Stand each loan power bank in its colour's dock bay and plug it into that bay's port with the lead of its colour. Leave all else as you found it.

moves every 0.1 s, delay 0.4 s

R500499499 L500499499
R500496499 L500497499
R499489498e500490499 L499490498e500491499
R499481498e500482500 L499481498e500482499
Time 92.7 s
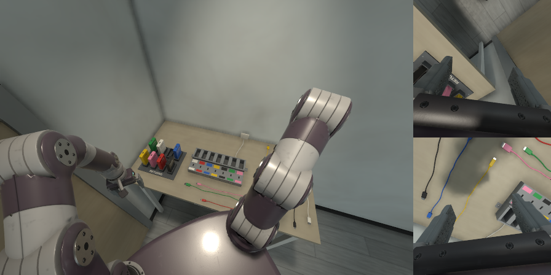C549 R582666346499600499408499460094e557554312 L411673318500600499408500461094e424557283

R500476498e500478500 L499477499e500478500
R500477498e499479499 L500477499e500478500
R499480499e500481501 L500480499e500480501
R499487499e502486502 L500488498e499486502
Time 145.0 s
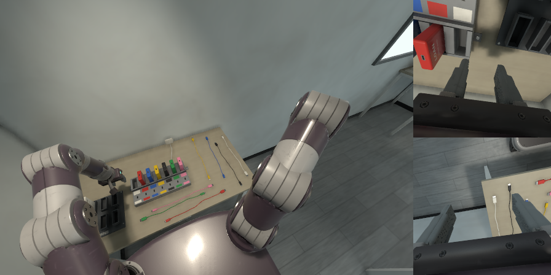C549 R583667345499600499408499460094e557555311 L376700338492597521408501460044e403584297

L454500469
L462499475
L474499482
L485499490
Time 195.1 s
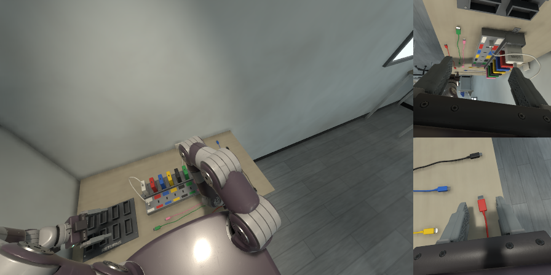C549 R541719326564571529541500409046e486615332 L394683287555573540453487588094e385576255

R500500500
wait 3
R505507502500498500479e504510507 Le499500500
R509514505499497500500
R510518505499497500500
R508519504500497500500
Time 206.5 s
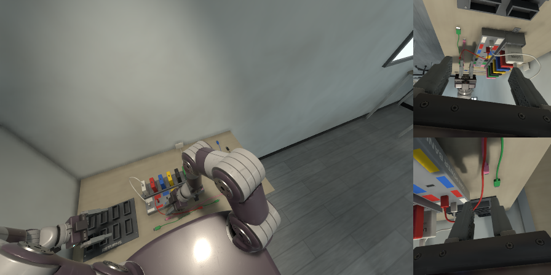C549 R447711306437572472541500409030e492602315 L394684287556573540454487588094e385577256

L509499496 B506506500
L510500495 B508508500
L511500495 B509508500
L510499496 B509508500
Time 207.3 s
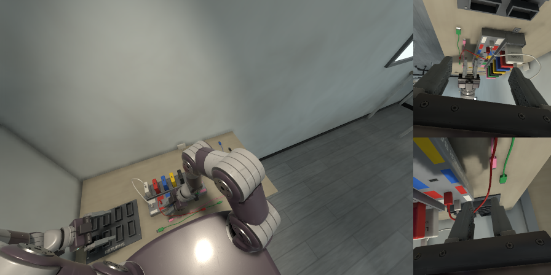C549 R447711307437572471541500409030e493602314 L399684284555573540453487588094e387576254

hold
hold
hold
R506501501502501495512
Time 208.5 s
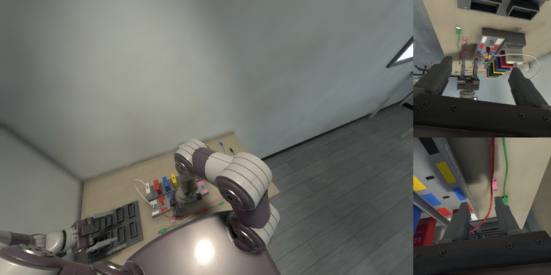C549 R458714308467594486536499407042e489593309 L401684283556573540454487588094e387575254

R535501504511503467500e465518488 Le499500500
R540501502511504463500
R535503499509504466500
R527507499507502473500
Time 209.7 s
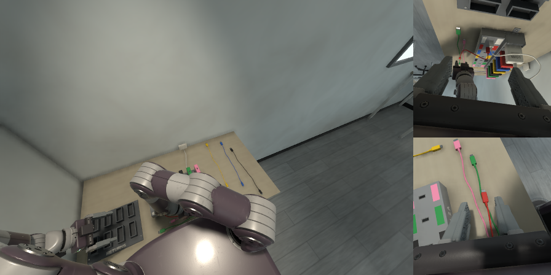C549 R490718312569571517524500403042e456609300 L401683283556573540454487588094e387574254

R518510500500495500500
R519511500500495500500
R513510500
R507509500500498501500
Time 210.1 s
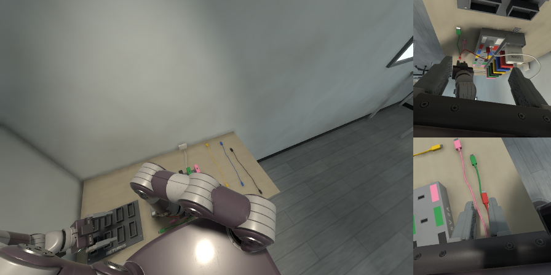C549 R491719312568571518526500403018e456609300 L401683283556573540453487588094e387574254

R502508500
R501506500500500500500
R501503499
R501501499
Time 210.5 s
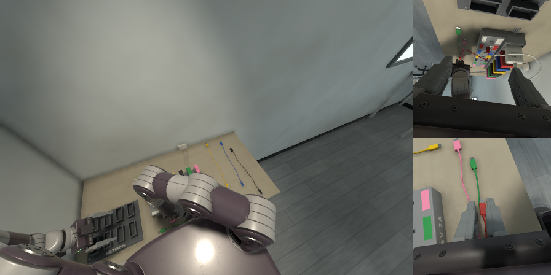C549 R497724312567571522531500405018e456614300 L401683283556573540454487588094e387574254

hold
R501500500500500500492
hold
hold
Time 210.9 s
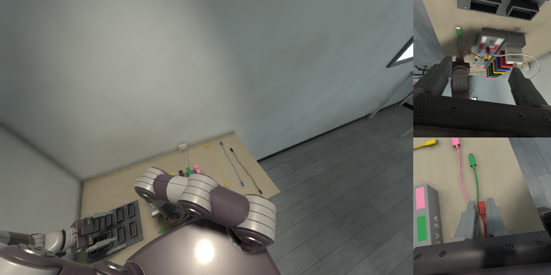C549 R497727312567571522532500405018e457616300 L401683283556573540454487588094e387574254

hold
R501499499500500501497
R501501499
R501503500
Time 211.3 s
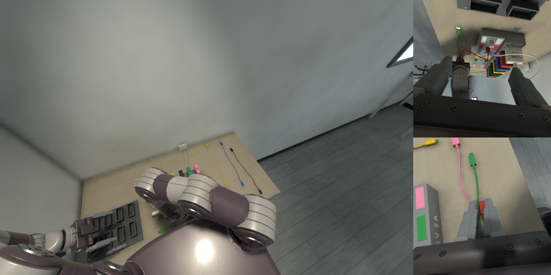C549 R497727313567571522532500405012e457617300 L401683283556573540454487588094e387574254

R501504500
R502504500
R502504500500500500500
R501504500500500500494
R501503500500500501494
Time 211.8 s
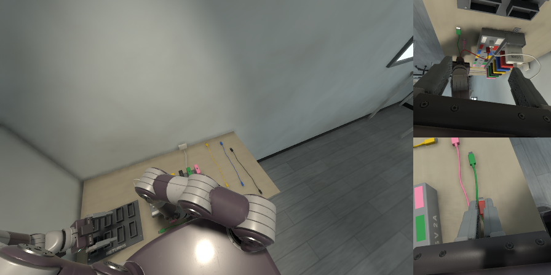C549 R497727313567571522532500405012e457617300 L401683283556573540454487588094e387574254

R502503500500500501494
hold
hold
hold
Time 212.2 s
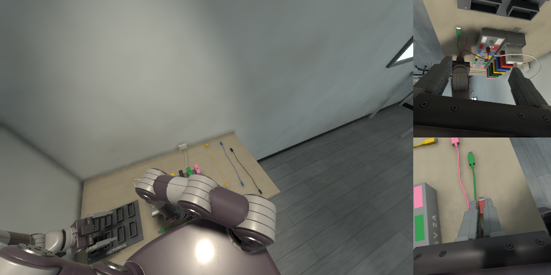C549 R497728313568570523532500405011e457618300 L401683284556573540454487588094e387574255

R501497500499500501500
R499489500499500503500
R494475500498500508500
R486463501497500514500
R476457502495501521500
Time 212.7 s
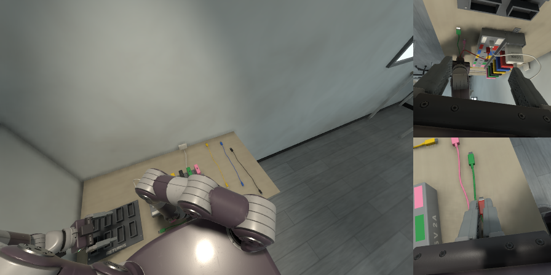C549 R497728313567570523532500405011e457618300 L401683284556573540454487588094e387574255

R468454503494501527500
R464452503492501530500
R462452503491501531500
R459454505491500530500
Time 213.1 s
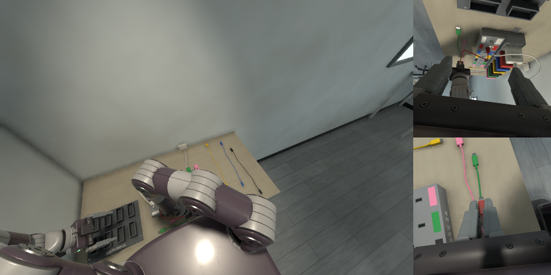C549 R493718313558579521532502405011e458603301 L401683283556573540454487588094e387574254

R455457507491499529500
R451459510491498529500
R449461511490497528500
R448463511490496527500
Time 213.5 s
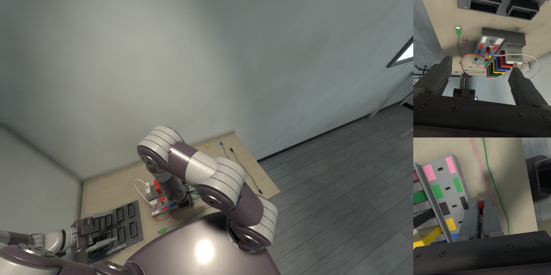C549 R477698314518598510529505405011e474572304 L401683283556573540454487588094e387574254

R448465510490496526500
R445472509489495525500
R444482509490494523500
R447495511492494519500
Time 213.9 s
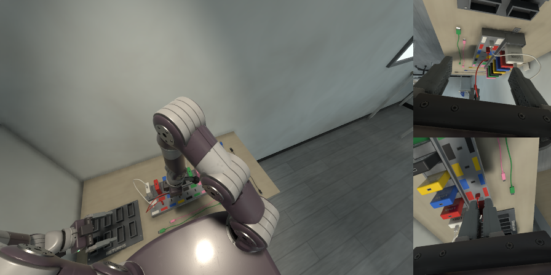C549 R456680318476597497530504405011e485557308 L401683283556573540453487588094e387574254

R455506513494495515500
R477518519496498509500
R499527524498500504500
R514534527500500502500
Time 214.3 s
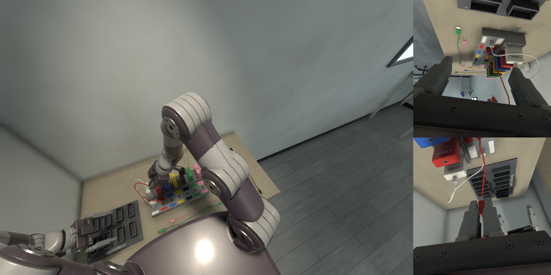C549 R432669321446581479536501407011e486559314 L401683283555573540453487588094e386574254

R522537526
R521535520
R517530513
R512521507
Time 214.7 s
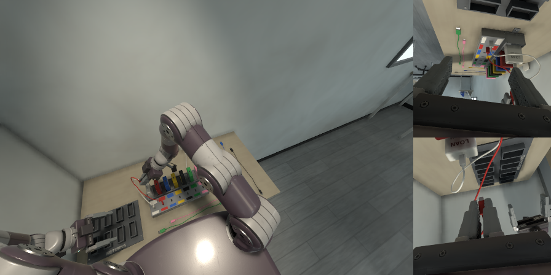C549 R422676329436571471541499409011e482573323 L401683283556573540453487588094e387574254

R508513503
R504506501
hold
hold
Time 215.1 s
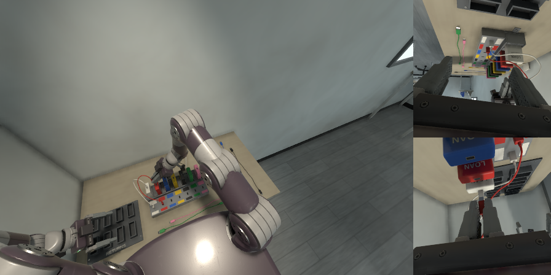C549 R429691337436571471541500409011e483586333 L401683283555573540453487588094e387574254

hold
hold
hold
R502498499
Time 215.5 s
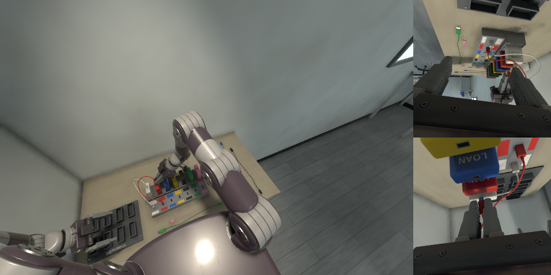C549 R431694339436571471541500409011e484589335 L401683283556573540454487588094e387574254

hold
R501499499
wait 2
R503503500
R505506500
hold
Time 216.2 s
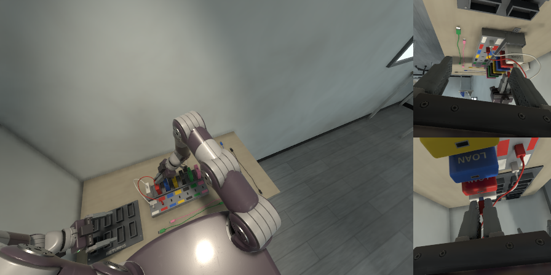C549 R431694338436571471541500409011e484588335 L401683283556573540454487588094e387574254

hold
hold
R499502498
R497504497
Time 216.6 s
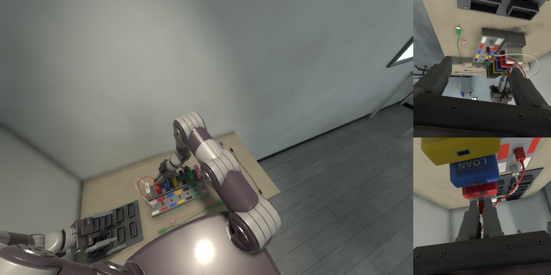C549 R432696339436571471541500409011e484590336 L401683283556573540454487588094e387574254

R498504498
R501503500
R502505500
R502506500
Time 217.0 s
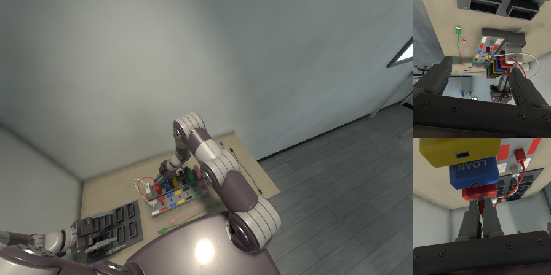C549 R431697338436571471541500409011e484590336 L401683283556573540454487588094e387574254

hold
hold
R501508500
R501509500
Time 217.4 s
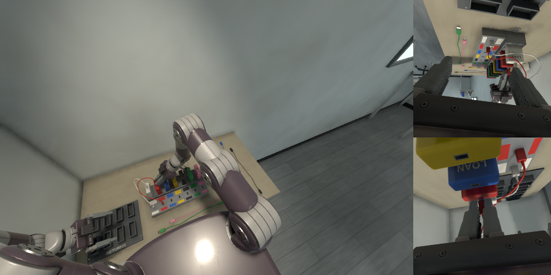C549 R430697339435570471541500409011e483592336 L400683283555573540454487588094e386574255

hold
hold
hold
R502504500
R502499500
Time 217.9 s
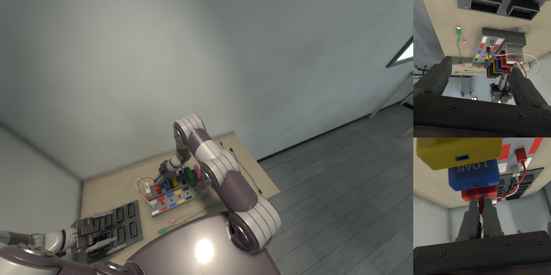C549 R430697339434569471541500409011e483592337 L400683284555573540454487588094e386574255

R501495499
R501491499
hold
R502497499
hold
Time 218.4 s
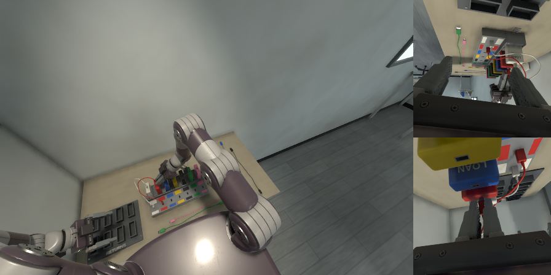C549 R431697339435571471541500409011e484591336 L401683283556573540453487588094e387574254

hold
hold
R500502499
R499504499501500501500
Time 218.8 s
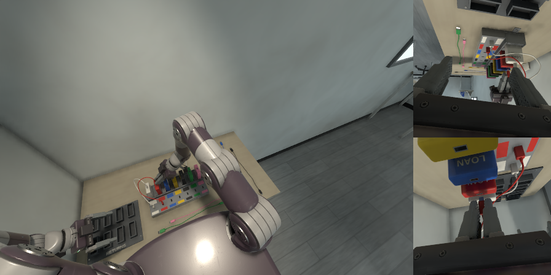C549 R431695338436571471541500409011e484589335 L401683283556573540454487588094e387574254

R500503500
R501501500
hold
hold
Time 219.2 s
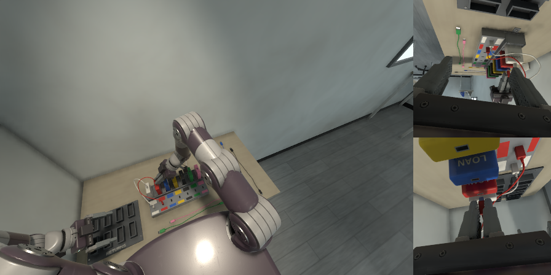C549 R431695338436571471541500409011e484589335 L401683283556573540454487588094e387574254

R500501499
R500503498
R500504498
R501504499
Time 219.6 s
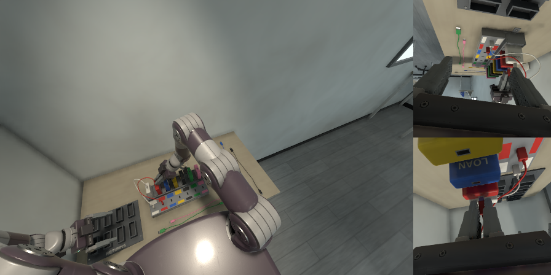C549 R431697338435571472541501409011e484590335 L401683283556573540454487588094e387574254

R502505499
R502506499
hold
hold
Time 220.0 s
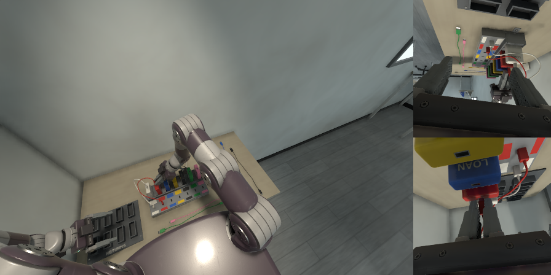C549 R430698338435570472541501409011e483592336 L401683283556573540454487588094e387574254

hold
hold
R501505499
R502506499
R502507499
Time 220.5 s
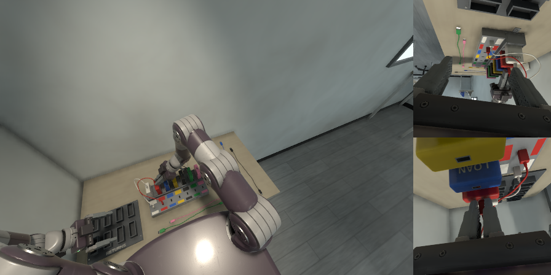C549 R430698339435570472541501409011e483593336 L401683283556573540454487588094e386574254

R501507498
R501508498
hold
hold
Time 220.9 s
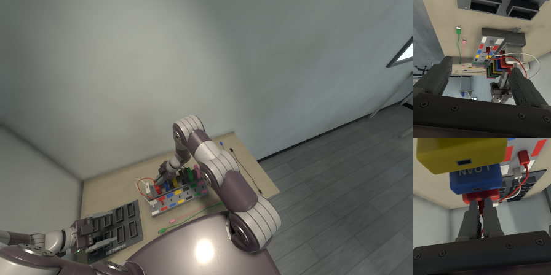C549 R430699339434570472541501409011e483593337 L401683283556573540454487588094e386574254

hold
R501504498
R502501499500500498515
R502500499
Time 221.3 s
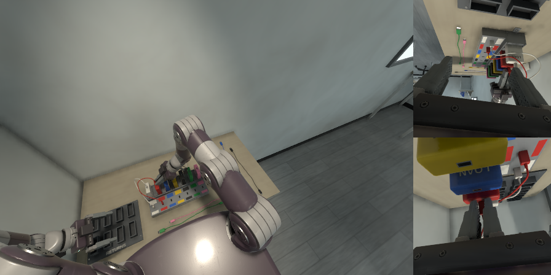C549 R430699339434569472541501409011e483594337 L400683284555573540454487588094e386574255

hold
hold
R502498499
R505494500
R509489503
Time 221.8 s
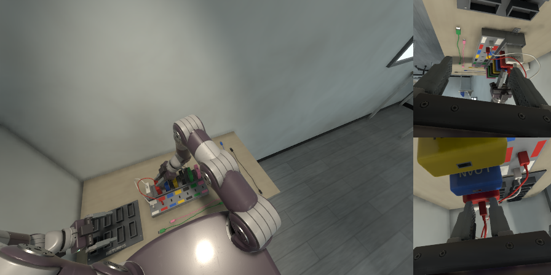C549 R431699338435570471541501409026e483593336 L401683283556573540453487588094e387574254

R516483509503499500500
R524479515507498501520
R532483524514496502500
R538490533520494503500
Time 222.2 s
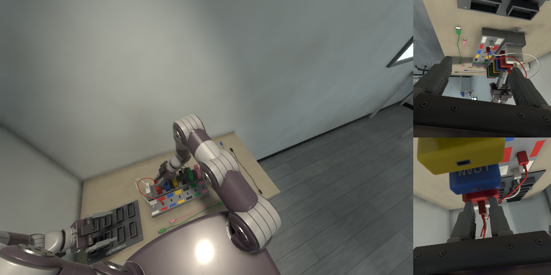C549 R431698338435571472541501409026e484592336 L401683283556573540453487588094e387574254

R542495540525493503500
R544499543529492501500
R545500544531491499500
R546500544530491497500
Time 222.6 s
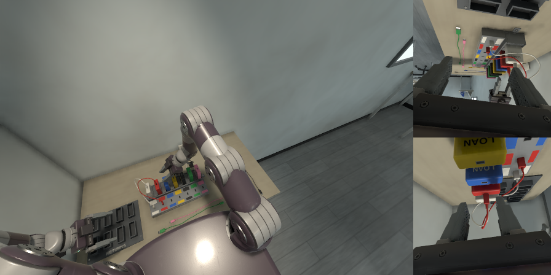C549 R441691345435573478543512411046e492584338 L401683283556573540454487588094e387574254

R546500545529491494500
R546500545529491492500
R546499545528491490500
R547499545527492488500
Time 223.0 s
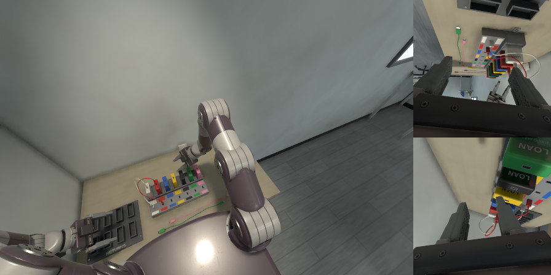C549 R459690363434575500553546429046e505580342 L401683283556573540453487588094e386574254

R547500544526492487500
R547500543525492485500
R546504542523492483500
R545511541521492481500
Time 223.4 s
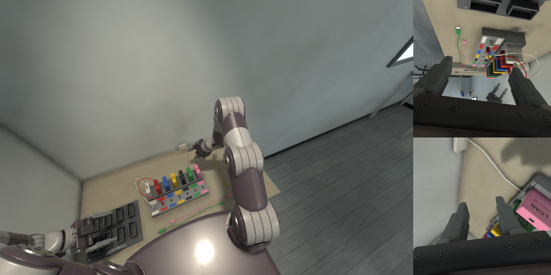C549 R478690383440577523567564461046e518580345 L401683283556573540453487588094e386574254

R542520539520493480500
R540527537519493479500
R539532535517493477500
R538534533515494477500
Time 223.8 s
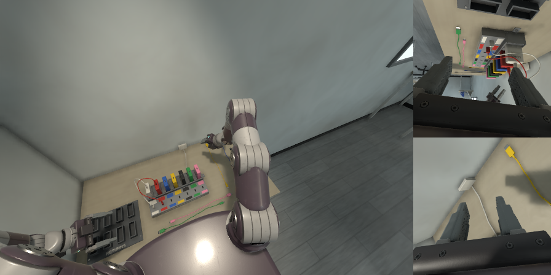C549 R498691402452576544583556494046e527583347 L401683283555573540454487588094e386574254

R532535527512496480500
R525533520509497484500
R515526512506498490500
R507518504503500495500
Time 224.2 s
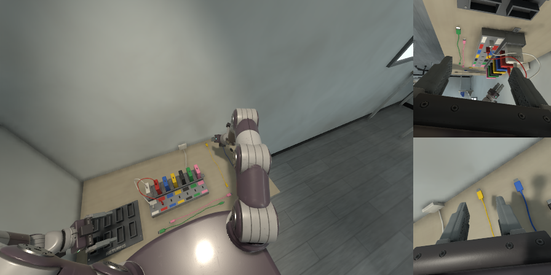C549 R515702418469574560595527517046e533598351 L401683283555573540453487588094e386574254

R503508501
hold
hold
hold
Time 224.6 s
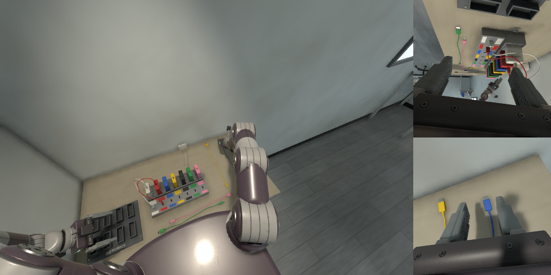C549 R526716427481571568597502525046e534615352 L401683283555573540453487588094e386574253

hold
R500500499
R499503501500498500479
R499509506501495501500
